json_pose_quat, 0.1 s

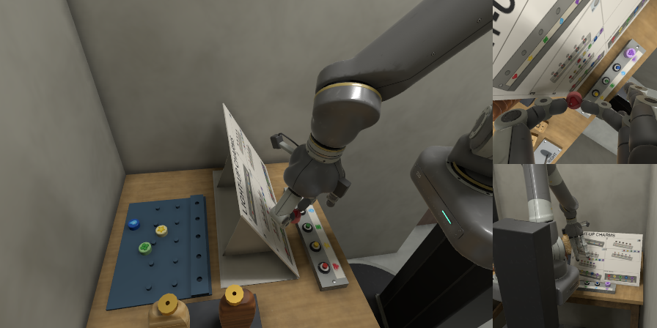R 458 77 1013, 10 -7 -99, -70 -72 -1, 21, tips 0 -25 158, 30 95 176, 0 20 160, -30 95 176. Base. Camera 559 452 1451, 2 -77 -64, -100 -6 4
{"arm": {"position": [0.458, 0.077, 1.013], "rotation": [0.016, 0.925, -0.375, 0.059], "gripper": 0.021, "thumb": [0.000, -0.025, 0.158], "index": [0.030, 0.095, 0.176], "middle": [0.000, 0.020, 0.160], "ring": [-0.030, 0.095, 0.176]}, "base": [0.000, 0.000, 0.000]}

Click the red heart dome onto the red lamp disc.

{"arm": {"position": [0.425, 0.085, 0.973], "rotation": [0.021, 0.894, -0.443, 0.057], "gripper": 0.007, "thumb": [0.000, -0.017, 0.155], "index": [0.030, 0.095, 0.177], "middle": [0.000, 0.009, 0.155]}}
